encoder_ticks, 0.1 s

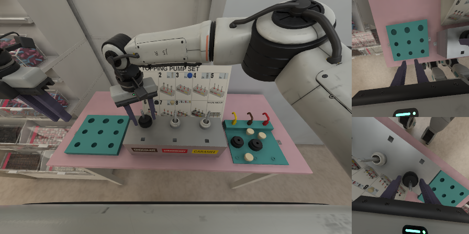R joints 103 -13 -105 67 -71 79 52, 432 128 134, 0 0 -100, -41 91 0, 63. L joints 109 77 -95 112 -81 101 -146, 385 384 207, 0 0 -100, -3 -100 0, 28. Torso joints 355. Base. Head 0 52. Camera 145 0 515, 61 0 -79, 0 -100 0
3224,1906,857,2810,1240,2951,2640,63,3288,2927,969,3323,1127,3196,388,28,355,0,0,2048,2048,2641

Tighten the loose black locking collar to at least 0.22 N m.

3206,1905,878,2806,1212,2971,2339,63,3288,2927,969,3323,1127,3196,388,28,355,0,0,2048,2049,2640
